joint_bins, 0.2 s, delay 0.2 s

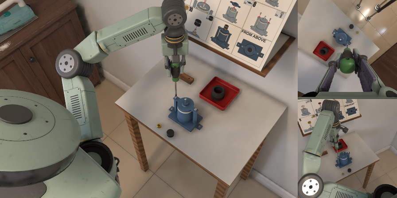R joints -60 115 64 95 61 112 93, 663 47 283, -1 1 -100, -66 76 1, 31. Torso joints 598. Base. Camera 140 -396 1064, 38 45 -81, 66 -74 -10

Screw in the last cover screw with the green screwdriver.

121 140 133 134 116 117 52 0 128 128 128 128
